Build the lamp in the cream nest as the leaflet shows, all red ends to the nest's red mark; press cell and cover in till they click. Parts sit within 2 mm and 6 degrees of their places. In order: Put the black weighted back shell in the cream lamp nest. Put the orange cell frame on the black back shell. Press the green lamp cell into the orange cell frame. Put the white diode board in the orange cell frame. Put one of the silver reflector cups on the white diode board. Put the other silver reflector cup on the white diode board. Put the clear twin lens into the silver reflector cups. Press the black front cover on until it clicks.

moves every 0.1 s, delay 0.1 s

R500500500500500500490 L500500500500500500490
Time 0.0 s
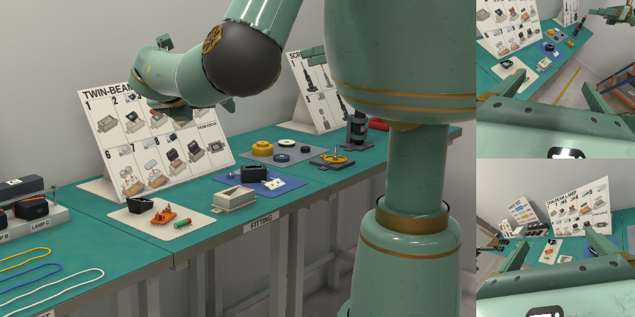C518 R540563645404526515523531592110e647532592 L483572552527548584596488476110e502529443

R500499499503497499500 L500499500500502502500
R499497498507493498500 L499497499501506505500
R498495495514486497500 L499494498502513512500
R497492490522477496500 L498491498504521519500
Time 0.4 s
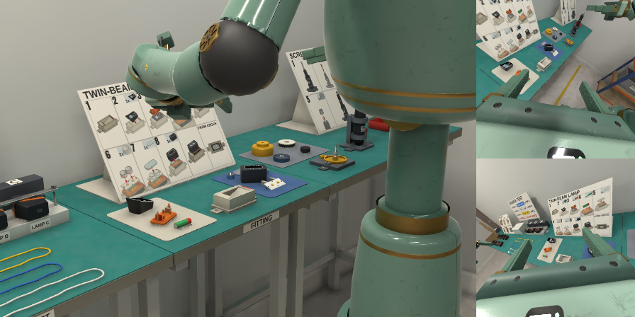C518 R540562644404527510517524596100e647532594 L483572551529548583595494470100e501529444

R497490487529471496500 L498488498505526523500
R498489486531470497500 L498487498506528524500
R499488485531470498500 L499486497507528524500
R500488483531469500500 L500486496508528523500e486495510
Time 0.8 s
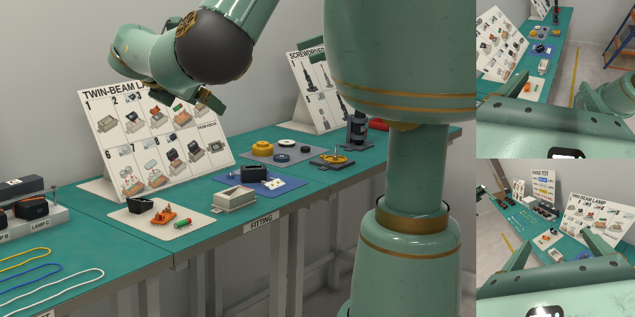C518 R539558639407533484477484596100e645529601 L482567551542554573574527438100e493526446

R501488482531469502500 L501485496509528523500
R502488483531469503500 L501485496510528522500
R502489483530469504500 L501485496510528522500
R502489484529469506500e489494515 L501486496510528522500
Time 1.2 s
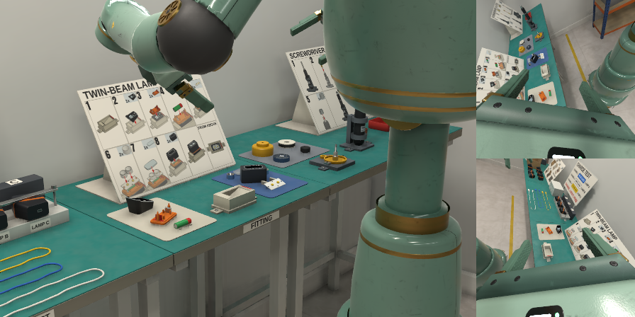C518 R539553632419544462442446561100e643525610 L483561549551560562531555422100e488524450

R503489484529468507500e488495514 L501486497510529521500
R504490485529468507500e489494514 L501486496511529521500
R504490487528469507500e489493514 L501486496511528521500
R503490488528468508500 L500486497511528521500
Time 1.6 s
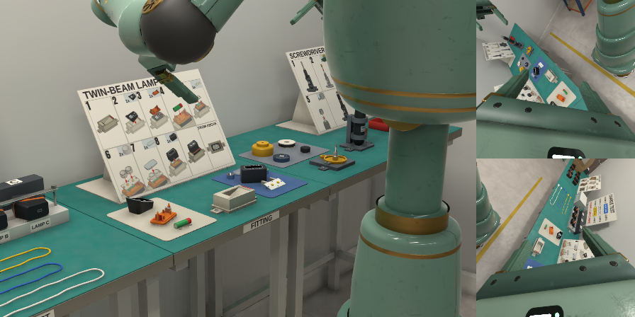C518 R540549625435556449434425502100e638523616 L483555547554568550479568430100e482521453

R503491488527468509500 L499486497510528521500
R503491489526468509500 L499486497510529521500e492495509
R502491491526467510500 L499487497510529521500e493497510
R502490492526467510500 L498486498510529521500e493496509
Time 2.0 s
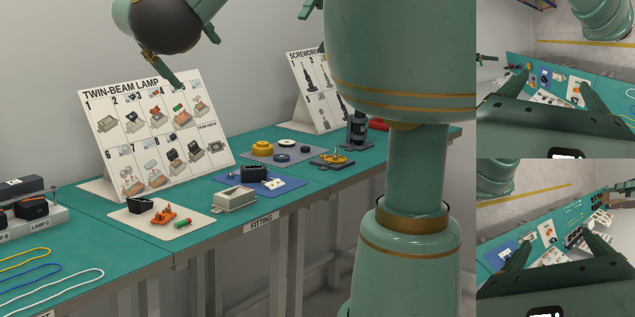C518 R541545621452570447456429445100e634520621 L482549546550577539434564460100e478519457

R501490492526467509500 L497486499510528521500e492495509
R500489494526467509500 L496486499510528521500e492495509
R499489494525467509500 L496486500509529521500e492495509
R499488495524467509500 L495485501508529521500e493495510
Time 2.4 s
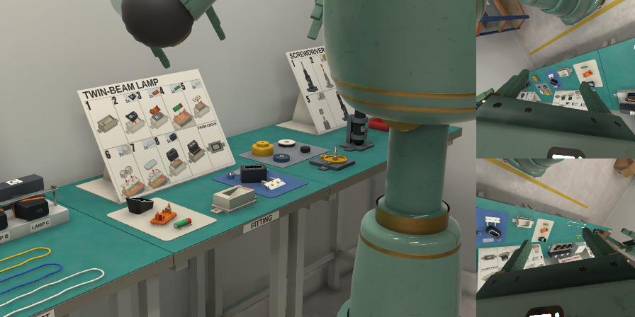C518 R541541618465583457502454411100e628518625 L481543546540586532409541502100e475517460

R498487496525466509500 L494484502508528522500
R497486496525466509500e484498505 L494484502508527522500
R497488496521472507500e486499503 L495486502507523519500
R497492497514481504500 L496490501504516513500
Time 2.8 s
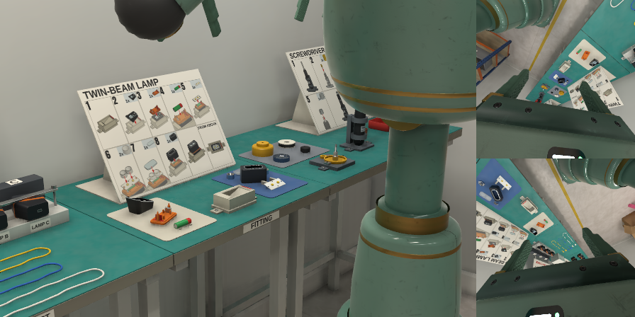C518 R540536616471592473550491414100e622516627 L478537547524592530411509544100e473515464

R498495498507490502500 L498494501502508507500
hold
L500499500
L500499500500500500500
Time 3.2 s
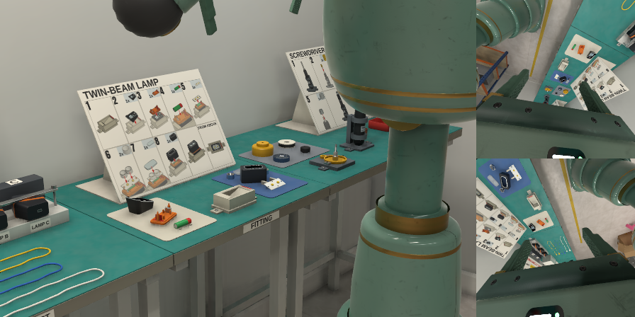C518 R540534616472593478561500421100e619516628 L478535547519593530416500553100e472515465

hold
B502498500
B506492500
B513484500
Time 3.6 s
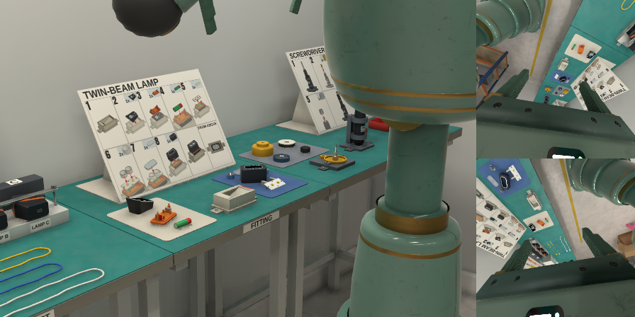C518 R540534616472593478561500421100e619516628 L477534548519593531416500554100e472514466

B519477500
B523471500
B525468500
R501500500 B526467500
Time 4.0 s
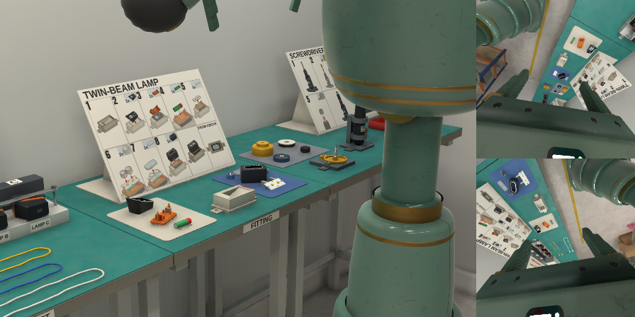C518 R540534630472593478561500421100e620516640 L478535562519593530416500554100e473514477

B525468500
B523471499
B519477499
B513484500
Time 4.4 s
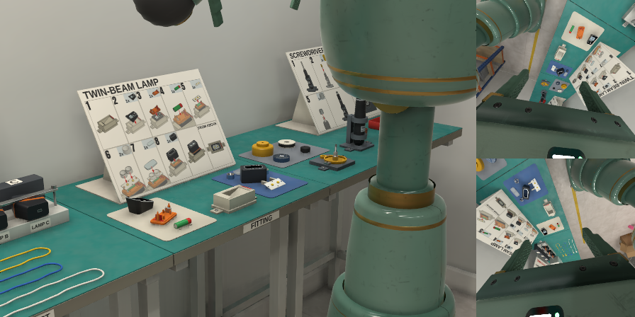C518 R542534646472593478561500421100e622516656 L480534578519593530416500554100e474514494

B506492500
hold
hold
hold
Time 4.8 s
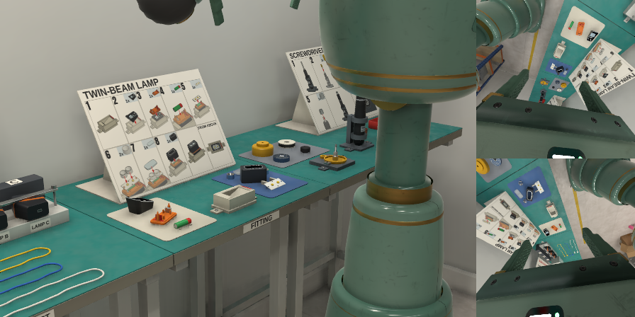C518 R542534649472593478561500421100e622516662 L480534581519593530416500554100e474514500

hold
hold
hold
hold
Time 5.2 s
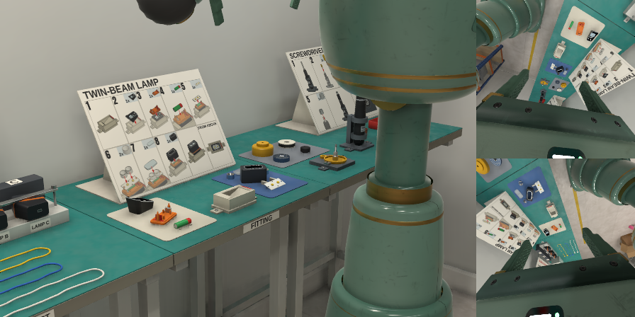C518 R542535650472593478561500421100e622516662 L480535582519593530416500554100e474514500

hold
hold
hold
hold
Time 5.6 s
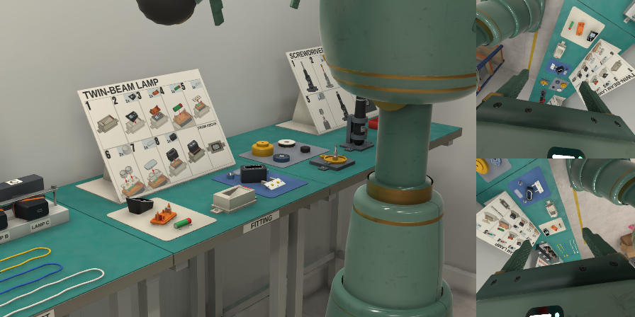C518 R542534649472593478561500421100e622516662 L480534581519593530416500554100e474514500

R500503499e503496505 L501503500e496497497
R500507499e506494510 L501507499e492494494
R501511500e507496511 L500511499e490497493
R501514501e506501510 L500514500e491502494
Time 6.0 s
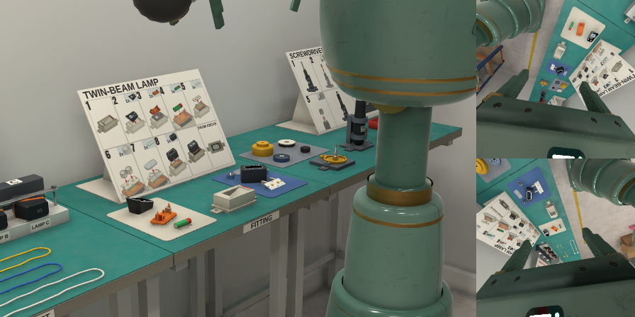C518 R542537649472593478561500421100e623514664 L480537581519593530416500554100e472513498

R500518500e505506509 L500518500e492506495
R500522500e504510507 L500522500e493510495
R500525500e504513506 L500525500e495513496
R501527500e505514505 L501527500e496515496
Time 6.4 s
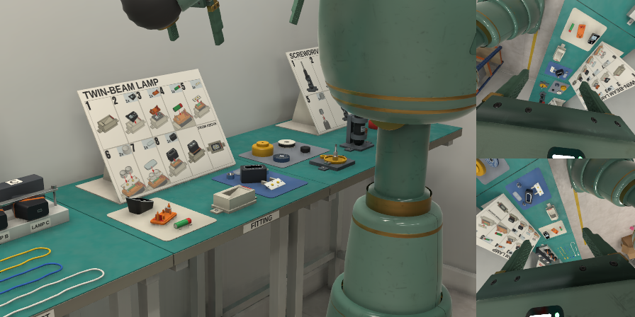C518 R542545649472593478561500421100e625517667 L480545582519593530416500554100e469516496

R500524500e503515504 L500524500e496515497
R500521500e502515504 L501521499e497516498
R500520499e501515504 L501520499e497516499
R501521499e501516504 L500521500e497516499
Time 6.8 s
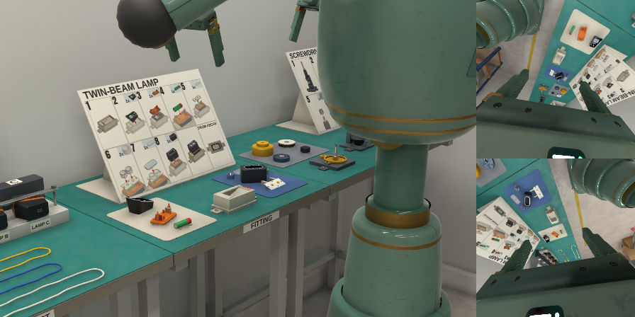C518 R542556650472593478561500421100e627523669 L480556581519593530416500554100e468522495

R501522500e501517503 L500522500e496516499
R500522500e501517503 L500522500e497517499
R500521500e500516503 L500521500e497517500
R500520500e500516504 L500520500e497517500
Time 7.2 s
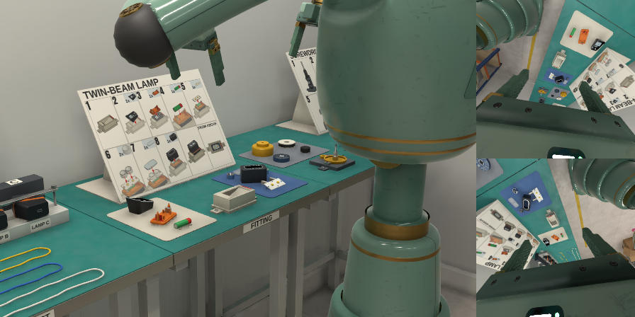C518 R542565649472593478561500421100e627530671 L480565582519593530416500554100e466529494

R500521500e500518503 L500521499e497518500
R500521500e500518503 L500521499e497518500
R500522500e500518503 L500522500e497518500
R501521500e500517503 L501521500e497518500
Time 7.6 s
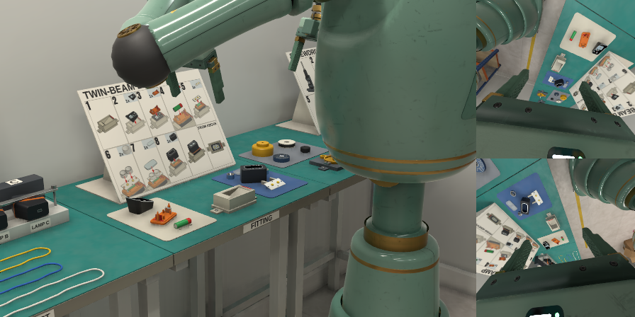C518 R542574650472593478561500421100e627537672 L480574581519593530416500554100e465537494

R501521500e500518503 L501521500e497518500
R500520499e500518504 L500520500e496518500
R500523499e500519504 L500523500e496519500
R500523500e500519504 L500524499e497520500
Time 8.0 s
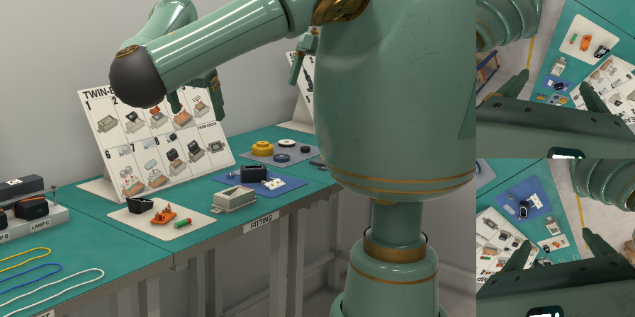C518 R542583649472593478561500421100e627545673 L480583582519593531416499554100e464545494

R500522500e500519503 L501522499e497520500
R500521500e499518503 L500520500e496518501
R501522500e500518503 L500521500e496518501
R501521500e500518504 L500521500e496518501
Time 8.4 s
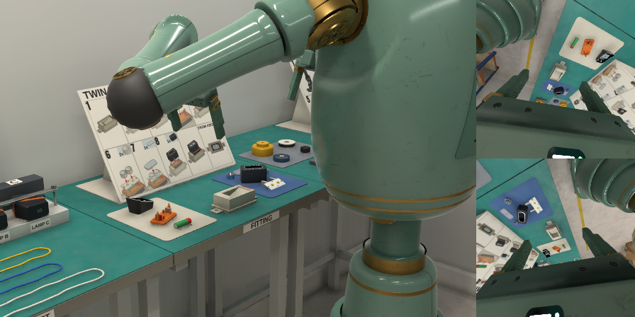C518 R542593650472593478561500421100e627553675 L480593582519593531416500554100e462553494

R500521500e499518504 L501522500e496518501
R500521499e499518504 L501522500e496518501
R500521499e499518504 L500521499e496518500
R501521500e499518504 L500520499e496518500
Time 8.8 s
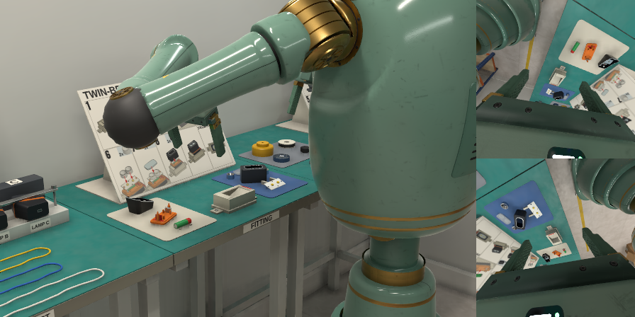C518 R542602649472593478561500421100e627561677 L480602582519593530416500554100e460561494

R501519500e499517505 L500519500e495517501
R500515500e498515506 L500515500e494516502
R500511500e498510505 L501511500e495511501
R500506500e500504503 L500506499e497504500
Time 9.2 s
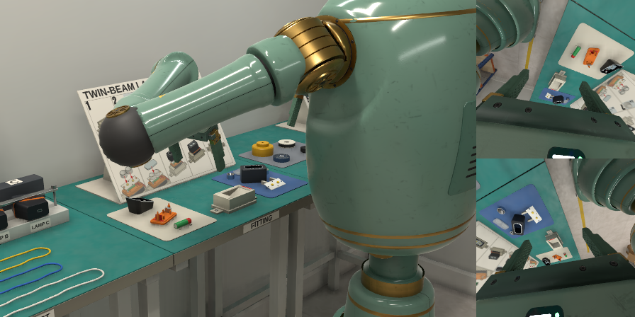C518 R542610650472593478561500421100e627568679 L480610582519593531416500554100e458568494

Le499500500
hold
hold
hold
L495503506499500500500
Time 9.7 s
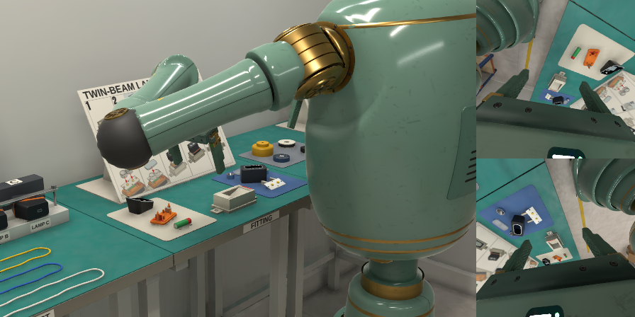C518 R542610650472593478561500421100e627569680 L480610581519593531416500554100e457569494

L488506512
L477511521498501501500
L469514528497501502500
L466515531496501503500
